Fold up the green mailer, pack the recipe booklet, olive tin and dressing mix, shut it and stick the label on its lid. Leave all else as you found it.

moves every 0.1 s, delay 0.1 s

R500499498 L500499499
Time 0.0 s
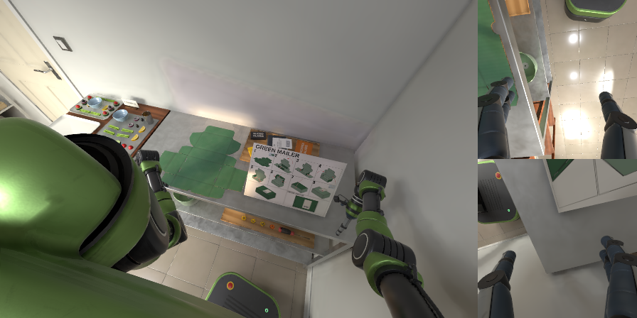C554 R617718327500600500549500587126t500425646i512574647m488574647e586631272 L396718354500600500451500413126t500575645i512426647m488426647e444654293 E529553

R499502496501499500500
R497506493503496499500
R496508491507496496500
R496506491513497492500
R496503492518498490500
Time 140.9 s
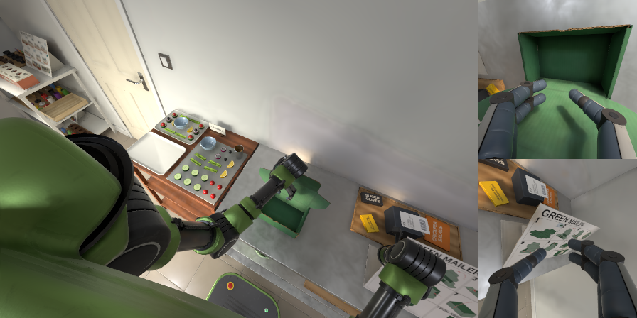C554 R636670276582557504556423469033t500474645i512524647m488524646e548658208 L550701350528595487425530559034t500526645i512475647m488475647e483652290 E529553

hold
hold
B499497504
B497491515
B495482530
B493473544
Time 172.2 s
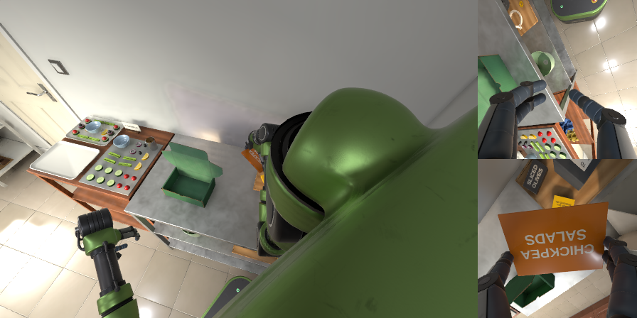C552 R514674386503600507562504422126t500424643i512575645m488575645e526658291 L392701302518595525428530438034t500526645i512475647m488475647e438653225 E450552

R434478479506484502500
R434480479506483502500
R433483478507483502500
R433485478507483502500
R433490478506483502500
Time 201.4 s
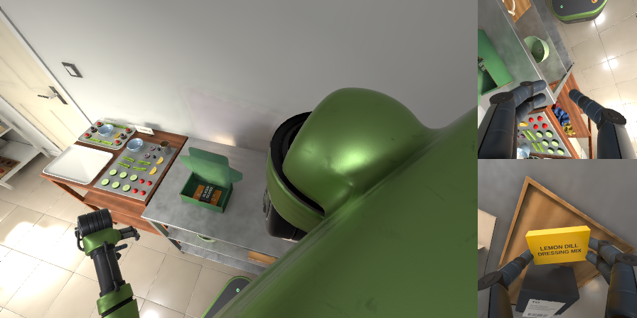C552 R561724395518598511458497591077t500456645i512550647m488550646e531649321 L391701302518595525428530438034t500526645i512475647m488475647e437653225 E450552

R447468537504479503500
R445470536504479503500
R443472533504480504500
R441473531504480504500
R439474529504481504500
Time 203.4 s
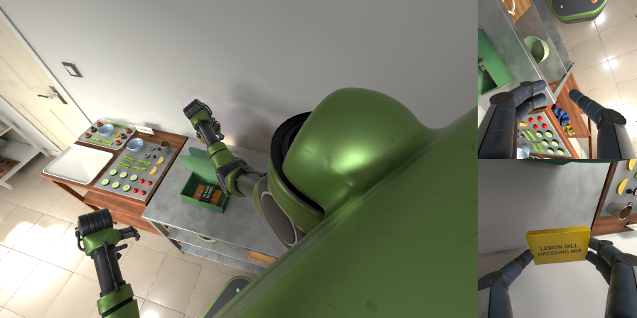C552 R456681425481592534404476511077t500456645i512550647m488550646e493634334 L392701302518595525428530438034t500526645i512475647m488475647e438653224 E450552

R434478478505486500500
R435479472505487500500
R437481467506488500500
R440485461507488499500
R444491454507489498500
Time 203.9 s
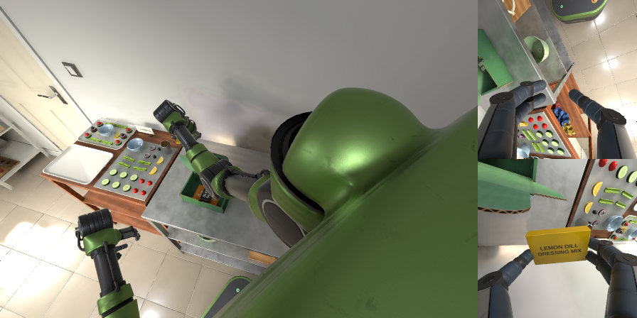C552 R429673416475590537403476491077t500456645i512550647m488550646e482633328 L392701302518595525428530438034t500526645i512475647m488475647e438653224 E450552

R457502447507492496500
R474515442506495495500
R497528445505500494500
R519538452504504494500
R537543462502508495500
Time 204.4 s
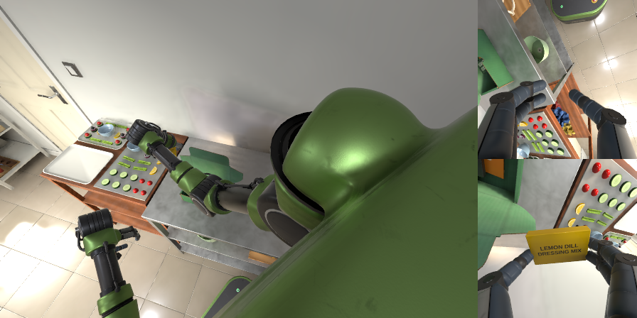C552 R416678395477588542403484481077t500456645i512550647m488550646e481640314 L392701302518595525428531438034t500526645i512475647m488475647e439653225 E450552

R548545471499510495500
R553544477497512496500
R555544481496513497500
R555544481494514499500
R555544481493515501500
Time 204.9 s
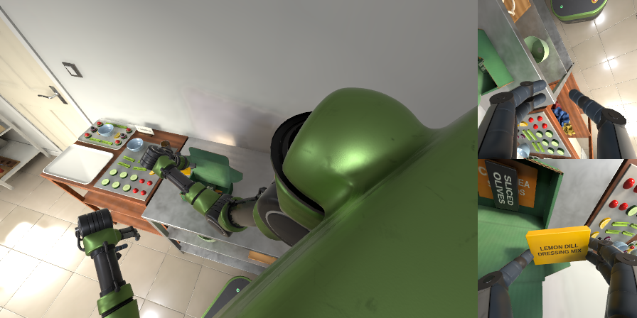C552 R436696384489589543401490496077t500456645i512550647m488550646e494650305 L392701302518595525428530438034t500526645i512475647m488475647e438653224 E450552

R554543481490516503500
R551542482488516504500
R540533485488514505500
R523520490
R510508495
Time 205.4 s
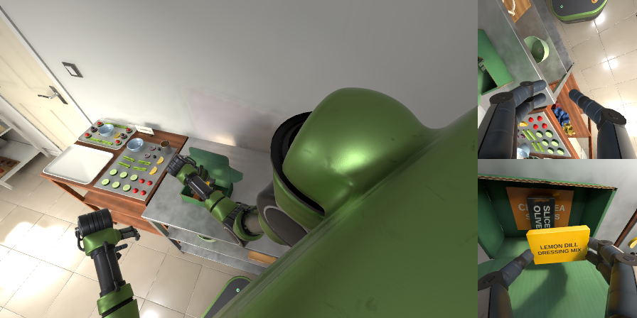C552 R456713377493594532403486519077t500456645i512550647m488550646e505654301 L392701302518595525428530438034t500526645i512475647m488475647e438653225 E450552

hold
hold
hold
R499515500496504496500
R499530502492507492500
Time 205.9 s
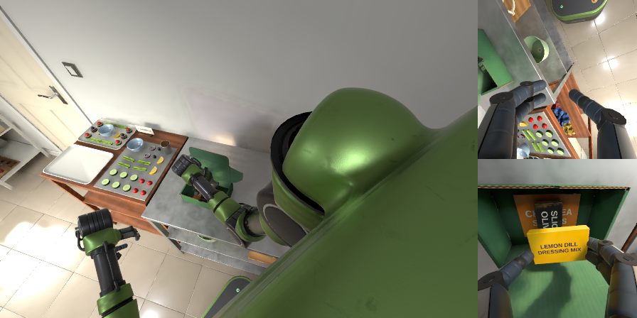C552 R457715376493595530403486521077t500456645i512550647m488550646e505654302 L392701302518595525428530438034t500526645i512475647m488475647e438653225 E450552

R499540502490509490500
R499538502492508491500t500533493i500473497
R500531500495505494500
R501523498
R501514497
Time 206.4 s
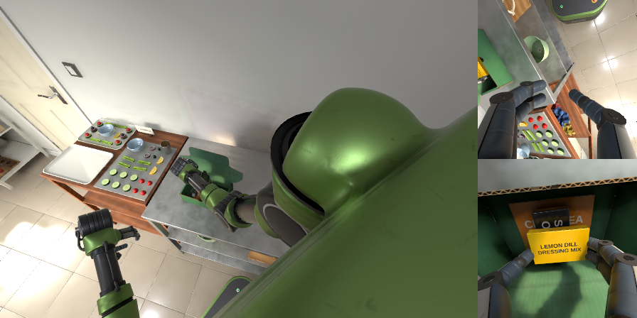C552 R457730377507598520405500532077t500456645i512550647m488550646e494647312 L392701302518595525428530438034t500526645i512475647m488475647e439653224 E450552

hold
hold
hold
hold
R500499499500500500500
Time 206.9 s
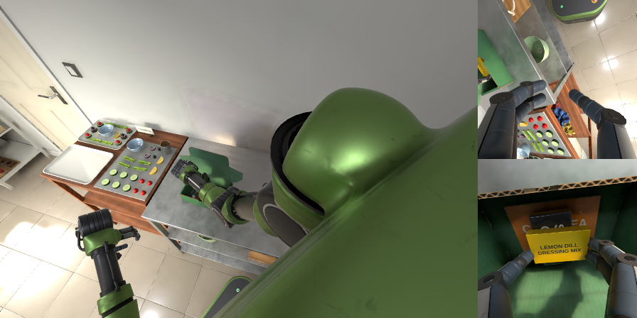C552 R457732377506598520405500532077t500456645i512550646m488550647e493647314 L392701302518595525428530438034t500526645i512475647m488475647e438653225 E450552

hold
hold
hold
R501499499500500500500
hold
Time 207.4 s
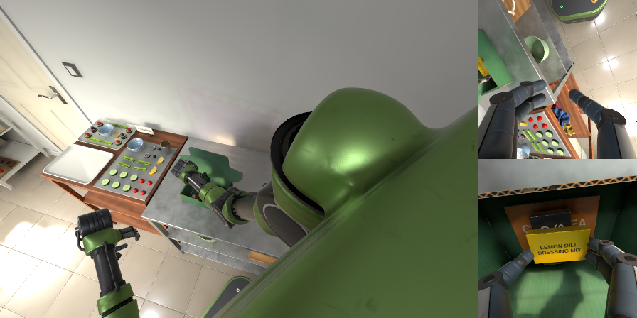C552 R457732377506598520405499532077t500456645i512550646m488550647e493647313 L392701302518595525428530438034t500526645i512475647m488475647e438653225 E450552

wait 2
Rt500532494i500475498m500467496 Lt500499500i500501500m500501500
Rt500515499i500488500m500484500 Lt500497500i500502500m500502500
R501501498t500499500i500500501m500500501 Lt500490497i500508498m500508498
Rt500499500i500502500m500502500 Lt500496499i500503499m500503499
R501501498500500499500t500498500i500503500m500503500 Lt500490497i500508498m500508498
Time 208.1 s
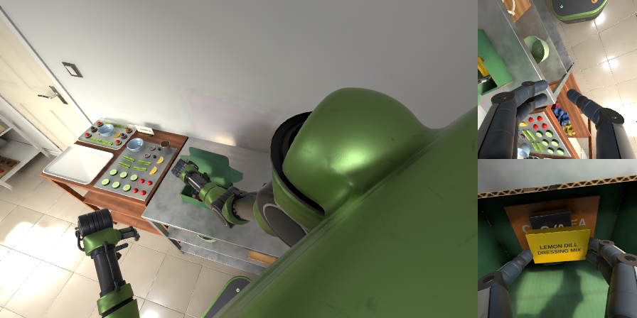C552 R457732377506598519405499533082t500453645i512552646m488552647e494647313 L392701302518595525428530438023t500520644i512480645m488480645e438653225 E450552

Rt500498500i500503500m500503500 Lt500503502i500498501m500498501
Rt500488500i500507500m500508500
Rt500487500i500508500m500508500 Lt500506502
Rt500491500i500504500m500505499
Ri500499500m500499499
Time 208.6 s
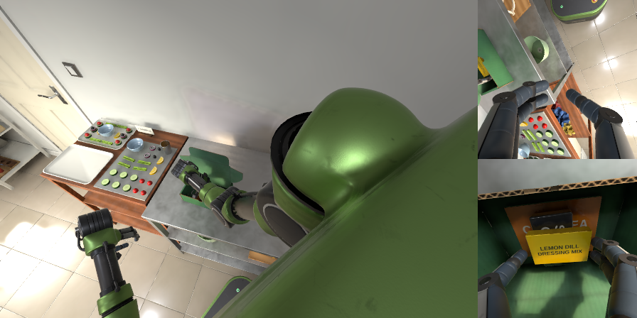C552 R457732377507598519405500533102t500441645i512560646m488560647e493647314 L392701302518595525428530438027t500523646i512478646m488479646e438653224 E450552

Rm500497500
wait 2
R500488499502498502500
R500471498504496504500
R500455496507493507500
R501447495509490510500
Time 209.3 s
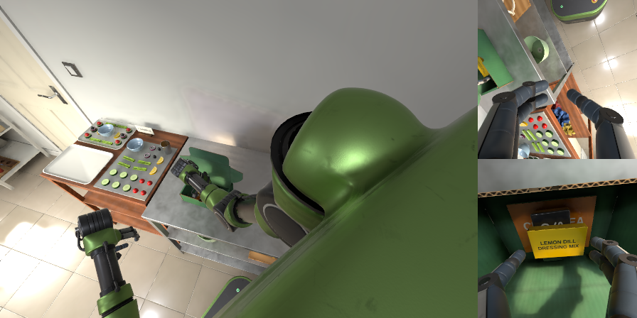C552 R457725376502597523404496529099t500441645i512558646m488558647e498650308 L392701302518595525428530438028t500523646i512478646m488479646e438653224 E450552

R500449495511486511500
R499456496510483511500 L501499498
R497459497509481510500 L501489505500504502500
R495459498508479508500 L500473516500511505500
R493455498507478507500 L500457527500517508500
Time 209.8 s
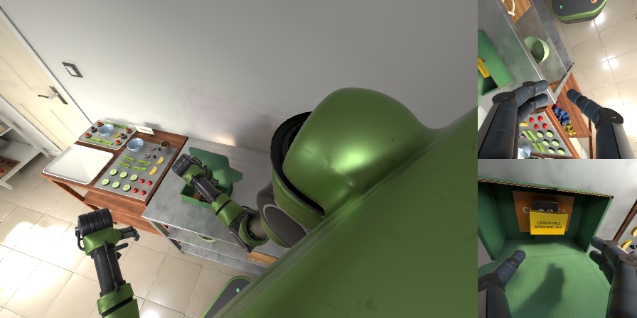C552 R455706376481592533402479504099t500441645i512558646m488557647e509656297 L392698304518595525425529441028t500523646i512478646m488479646e438652226 E450552

R490451498506477506500 L501448532500521510500
R488448498505477506500 L502445534500522510500
R487446498504477505500 L503444533500523510500
R486445499504477505500 L502443533500523510500
R485445499503477505500 L503443532500523511500
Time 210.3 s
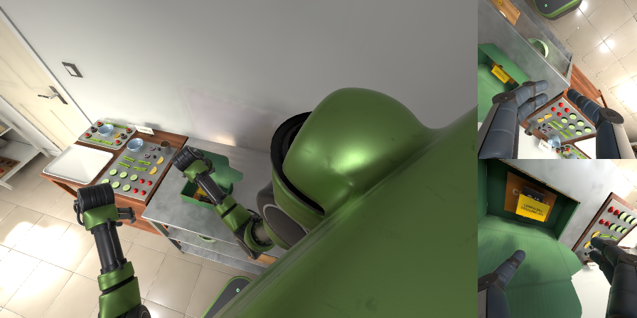C552 R450685375463588530409472471099t500441645i512558646m488557647e512657294 L392677317511597520407517467028t500523646i512478646m488479646e436647237 E450552

R487446501503477505500 L502443532500523511500
R490448503503476504500 L503443532501523511500
R494452508503476504500 L503443531501522511500
R498457513503476504500 L504443530501522511500
R503464520503477505500 L504442530501522511500
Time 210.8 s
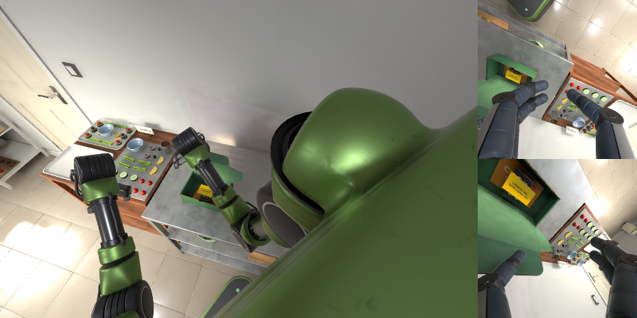C552 R445665377450584518426468441099t500441645i512558646m488557647e509655300 L393653331502598518400502499028t500523646i512478646m488479646e436639250 E450552

R507471527503477505500 L504442530501522511500
R512481535503477504500 L504442529501522511500
R516490541503477504500 L504442528501522511500
R519498546503477504500 L504453522500518509500
R519505549503477505500 L502471513500511506500
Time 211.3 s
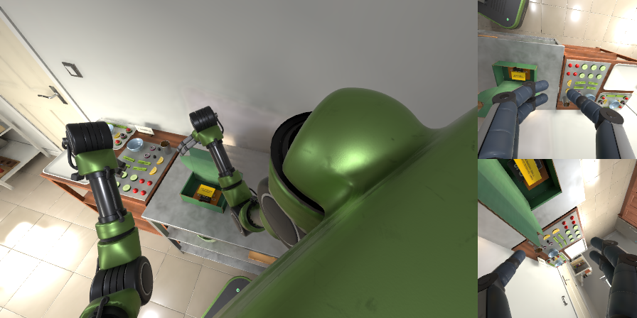C552 R450657392441581502451467419099t500441645i512558646m488557647e509652311 L394630343492598519405487530028t500523646i512478646m488479646e435629261 E450552

R516506540502482504500
R510504524502489503500
hold
hold
hold
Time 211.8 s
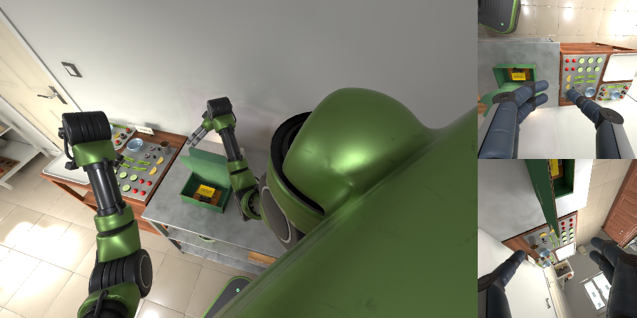C553 R453659402438578494467467412099t500441645i512558646m488557647e510649318 L394627345491598519407485534028t500523646i512478646m488479646e435628262 E450552

hold
hold
hold
hold
R499499498
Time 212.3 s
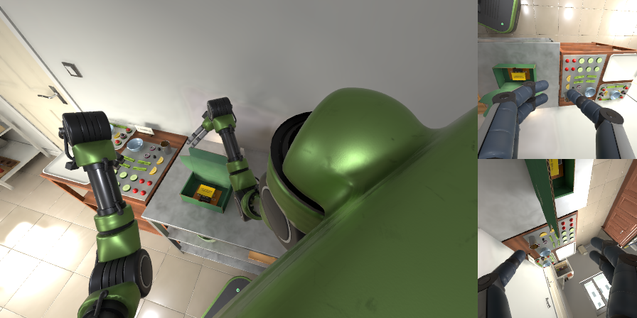C553 R453659402438578494467467412099t500441645i512558646m488557647e511649318 L394627345491598519407485533028t500523646i512478646m488479646e435628262 E450552

hold
hold
hold
L500499498
hold
B501501499
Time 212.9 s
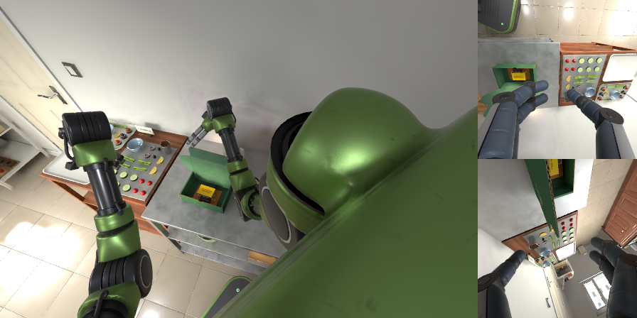C552 R453659402438578494467467412099t500441645i512558646m488557647e510649318 L394627345491598519407485533028t500523646i512478646m488479646e435628262 E450552

B504506491
B509514476
B516524460
B523533447
B528540437
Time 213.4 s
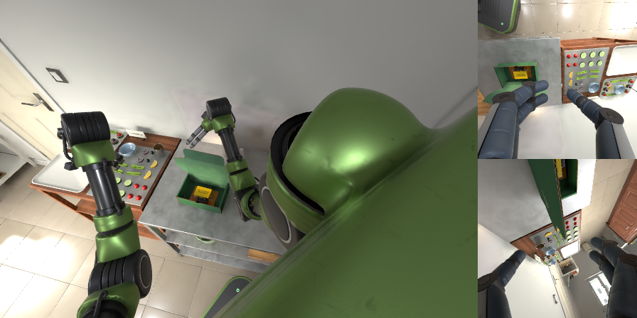C553 R452659402438578494467467412099t500441645i512558646m488557647e508649318 L393627344491598519407484533028t500523646i512478646m488479646e433628261 E450552

B531543429
B532545425
B532544426
B530541431
B526536439
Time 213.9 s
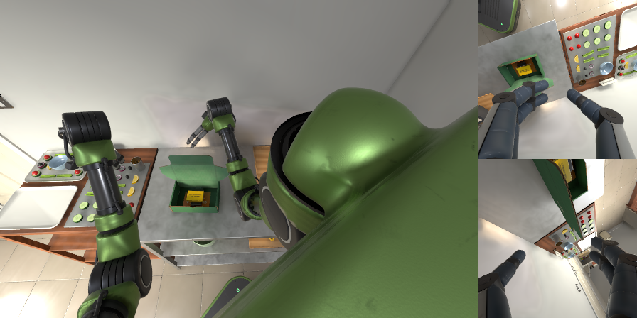C552 R453659403438579494467467412099t500441645i512558646m488557647e511649319 L394627345491598519407485533028t500523646i512478646m488479646e436628263 E450552

B521529451
B514521465
B507511482
B502507490
B501511485
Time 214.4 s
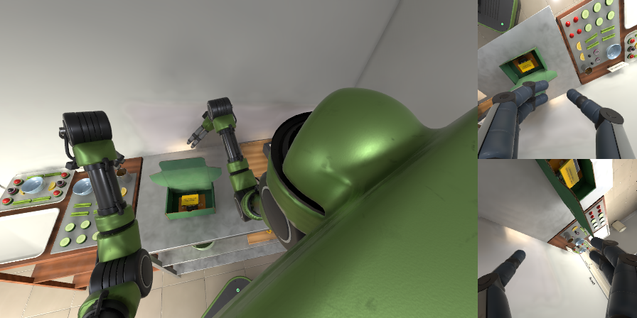C552 R454659402438579494467467412099t500441645i512558646m488557647e512649318 L395627345491598519407485533028t500523646i512478646m488479646e437628262 E450552

B503523469
B505535453
B506544441
B507550433
B509554427
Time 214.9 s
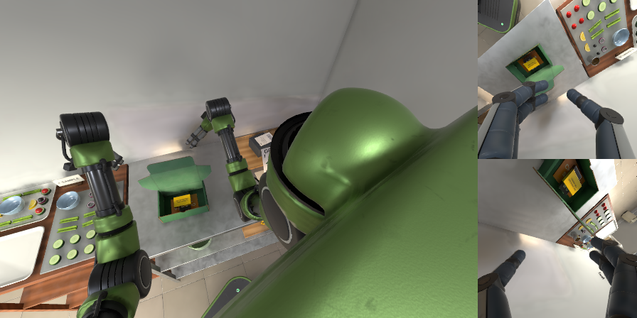C553 R452659401438579494467467412099t500441645i512558646m488557647e510649318 L393627344491598519407485533028t500523646i512478646m488479646e434628261 E450552

B509555425
B509553428
B507548435
B506540444
B504530457
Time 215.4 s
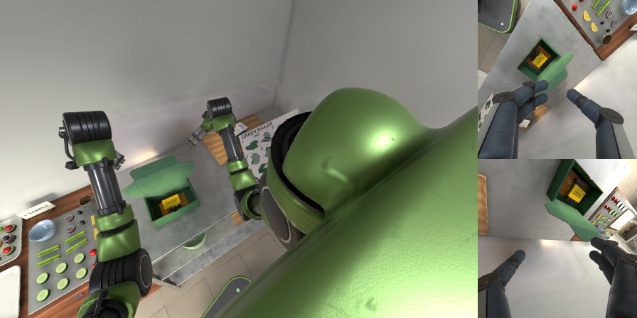C552 R453659403438578494467467412099t500441645i512558646m488557647e511649320 L394627345491598519407485533028t500523646i512478646m488479646e437628263 E450552

B503519473
R502500500
hold
hold
hold
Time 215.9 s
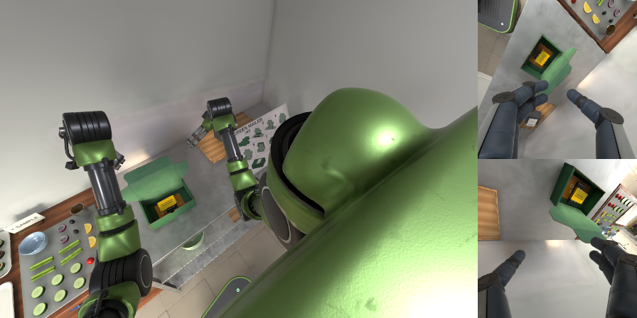C552 R453659402438578494467467412099t500441645i512558646m488557647e511649318 L394627345491598519407485533028t500523646i512478646m488479646e436628262 E450552

hold
hold
hold
hold
hold
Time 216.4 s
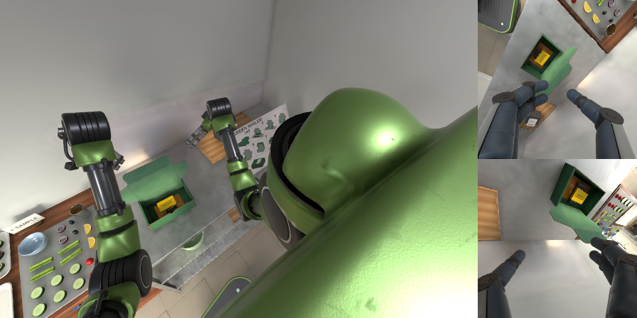C552 R453659402438579494467467412099t500441645i512558646m488557647e511649319 L394627345491598519407485533028t500523646i512478646m488479646e436628262 E450552

hold
L501500499
R500502498 L500502498
R499506497e499507501 L499506497e499506500
R499512497e499513501 L499512497e499512501
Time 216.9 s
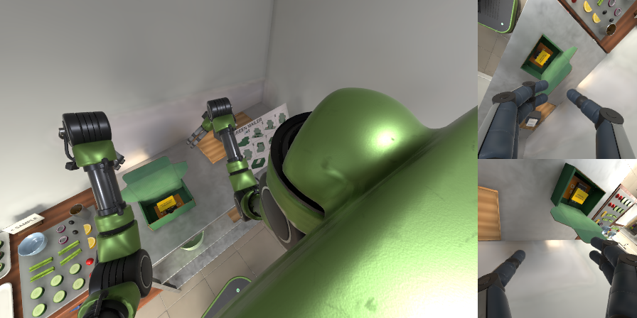C552 R453660402438578494467467412099t500441645i512558646m488557647e510650318 L394628345491598519407485533028t500523646i512478646m488479646e435628262 E450552

R500518498e499520502 L500518497e499519502
R500523499e499524502 L500523498e499523501
R501528499e500527501 L501529499e500527500
R501532499e500528499 L501532499e500529499
R501531498e500528499 L501532498e500529499
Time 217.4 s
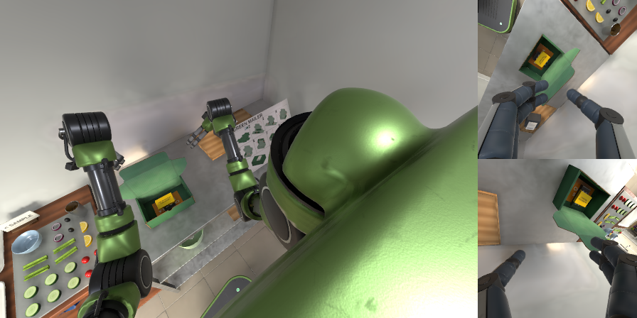C553 R453660402438578494467467412099t500441645i512558646m488557647e511650318 L394628345491598519407485533028t500523646i512478646m488479646e435628262 E450552

R500529498e500527500 L500529497e500528499
R500527497e499527501 L500527497e499527500
R500527498e499527501 L500527498e499526501
R500525498e499527502 L500526499e499526501
R500526499e499527502 L500527499e499526501
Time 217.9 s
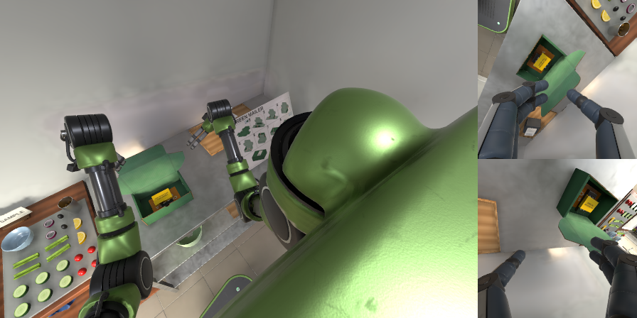C552 R453661402438578494467467412099t500441645i512558646m488557647e511650318 L394629345491598519407485533028t500523646i512478646m488479646e436629261 E450552

R500526499e499527501 L500527498e499527501
R500526498e499527501 L500527498e499527501
R500526498e499527501 L500527498e499527501
R500527498e499527501 L500527498e499527501
R500526498e499527501 L500526498e499526501
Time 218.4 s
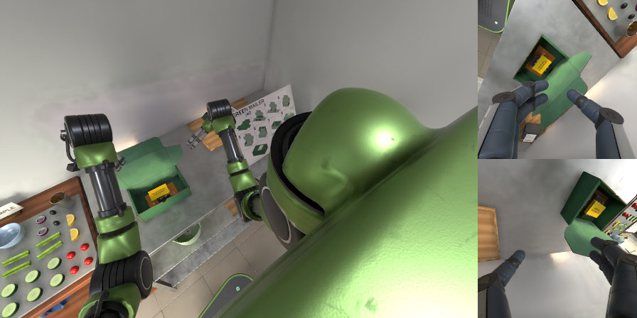C552 R453661402438578494467467412099t500441645i512558646m488557647e511650318 L394629345491598519407485533028t500523646i512478646m488479646e435629261 E450552

R500527498e499527501 L500526498e499526501
R501526498e499527501 L501526498e499526501
R501526499e499527501 L501526498e499527501
R501527499e499527501 L501527498e500527501
R500526499e499527502 L500526498e499526501
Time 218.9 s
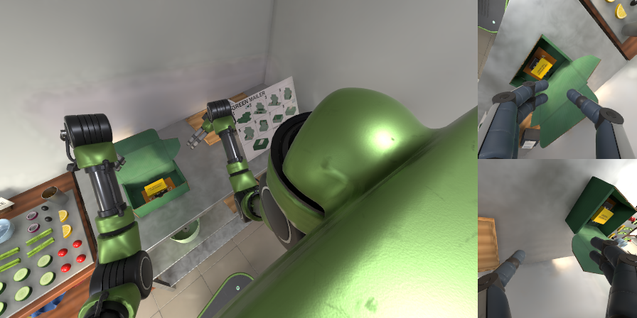C552 R453661402438578494467467412099t500441645i512558646m488557647e511650318 L394629345491598519407485533028t500523646i512478646m488479646e435629261 E450552

R500527498e499527501 L500527498e499527501
R500526498e499527501 L500527499e499527501
R500526498e499527501 L500527499e499527501
R500525499e499527502 L500526499e499526501
R500523499e499526503 L500523498e499525502
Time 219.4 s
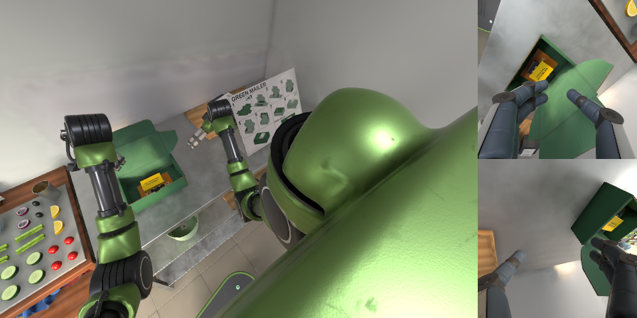C552 R453661402438578494467467412099t500441645i512558646m488557647e511650318 L394629345491598519407485533028t500523646i512478646m488479646e435629262 E450552

R500518499e498523504 L500518498e499522503
R500512499e499517503 L500512498e499515503
hold
hold
hold
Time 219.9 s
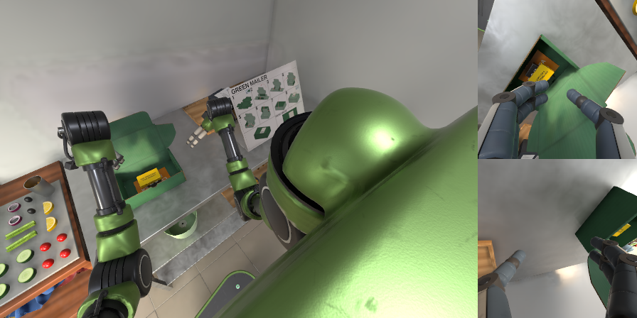C553 R453659402438578494467467412099t500441645i512558646m488557647e510649318 L394627345491598519407485533028t500523646i512478646m488479646e435628262 E450552

hold
R497492497505494499500t500510501i500491501m500492500 L501484504499505505500
R493484497509489499500t500513501i500487501m500488500 L501468510498509511500
R490477496513485499500t500513500i500487500m500489500 L502453516498513515500
R489475495514483499500t500511500i500489500m500488500 L501451518497514516500
R489475494514483499500t500511500i500489500m500488500 L500452521497514517500
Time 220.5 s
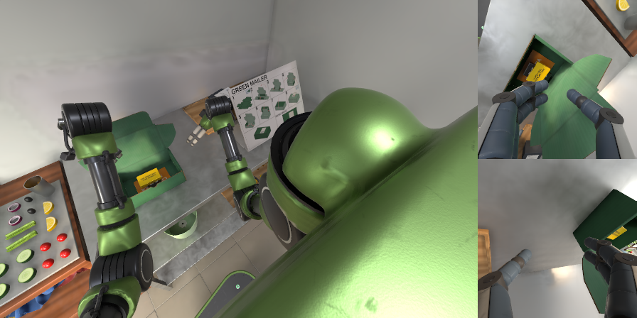C552 R451654402440580495477476406075t500454646i512546647m488547647e509649319 L394617348482597519413475543028t500523646i512478646m488478646e437622267 E450552

R488475494514483499500t500512500i500488500m500488500 L498455524497514517500
R488475494514483499500t500512500i500488500m500488500 L497460528497515517500
R488475494515483499500t500512500i500488500m500488500 L497466531497515516500
R487476493515483499500t500507500i500492500m500492500 L499477533497515516500
R487476492515484499500t500509498i500493499m500493499 L501490533497515515500
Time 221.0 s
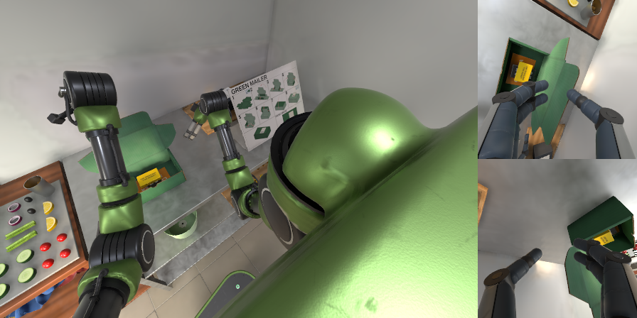C553 R446644400442582497501497400042t500471646i512530647m488529647e507648320 L393600360463591519432460561028t500523646i512478646m488478646e439612275 E450552

R486475491515484499500t500504500i500497500m500497500 L506510529497513513500
R486475491515484499500t500507498i500494499m500495499 L511526524498510510500
R485475490516484499500t500515495i500487497m500487497 L511536514499506506500
R485476490516484499500t500502500i500498500m500498500 L507535506
R484476489516484499500t500495502 L503525501
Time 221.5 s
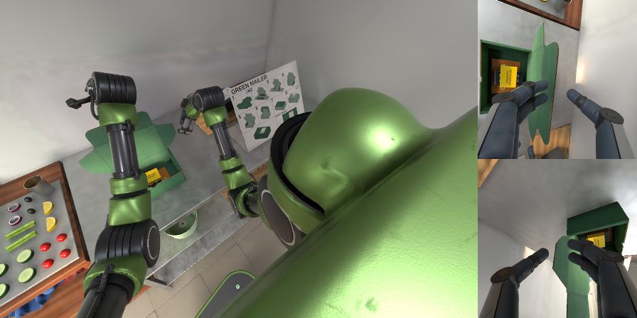C553 R440635397444583502524518405018t500484643i512519645m488519645e505647320 L395607371453586522449454572028t500523646i512478646m488478646e442615274 E450552

R485477489515485499500
R490484491510489499500
R495491494
hold
hold
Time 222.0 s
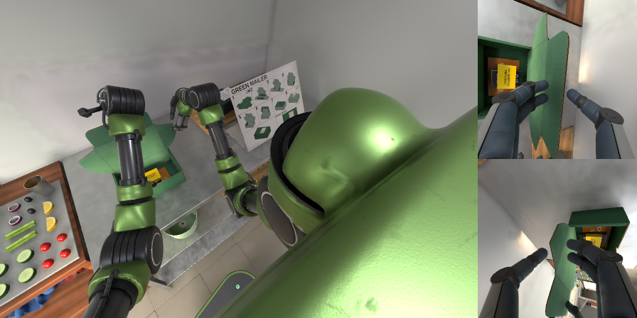C552 R436628394445583506539532414029t500476646i512522646m488523646e503647321 L395612371453585522449453572028t500523646i512478646m488478646e443616273 E450552

R500499499
hold
hold
hold
R500498498 L500499497
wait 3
L500499498t500496500i500504500m500504500
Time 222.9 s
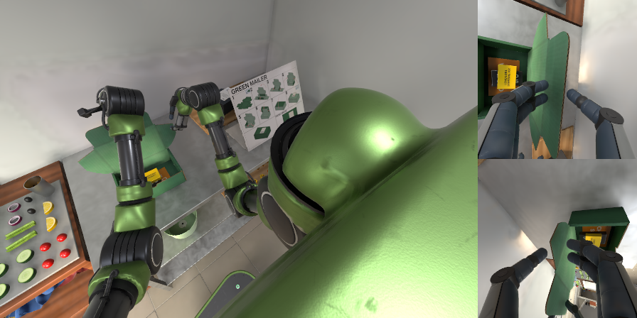C552 R435628394445583505539532414029t500476646i512522646m488523646e503647321 L395611371453585522449453572028t500523646i512478646m488478646e443617273 E450552

Lt500495500
Lt500495500i500504500m500505500
Lt500495500i500504500m500505500
Lt500495500i500504500m500504500
L500499498t500495500i500504500m500505500
Lt500495500i500504500m500505500
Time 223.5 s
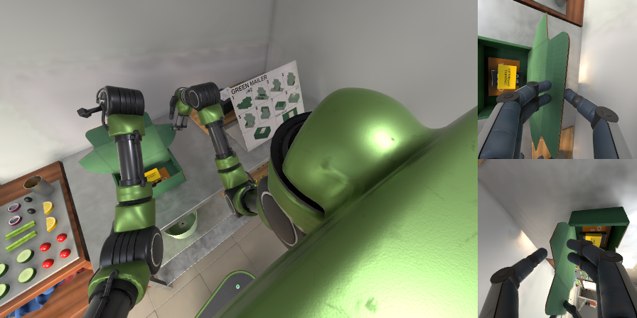C553 R435628394445583505539532414029t500476646i512522646m488523646e503647321 L395611371453585522449453572014t500515646i512484646m488485646e443617273 E450552

Lt500495500i500504500m500505500
Lt500495500i500504500m500505500
Lt500497500i500505500m500505500
Lt500500499i500505500m500499500
Li500505500m500499499
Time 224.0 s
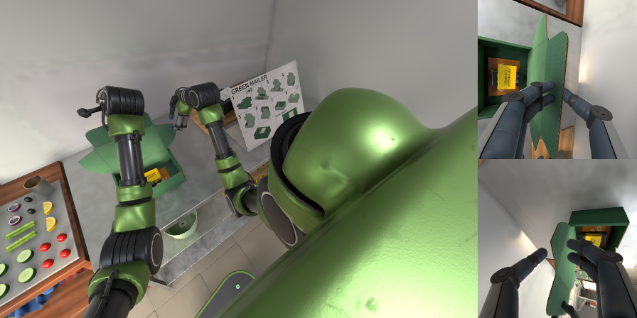C552 R435628394445583505539532414029t500476646i512522646m488523646e503647321 L395611371453585522449453572004t500511646i512490646m488490647e443617273 E450552

Lt500500499i500505500
Lt500493497i500503498m500506498
Lt500481491i500511494m500515494
Lt500472484i500519489m500523490
L501499497501500501500t500471482i500522488m500524488
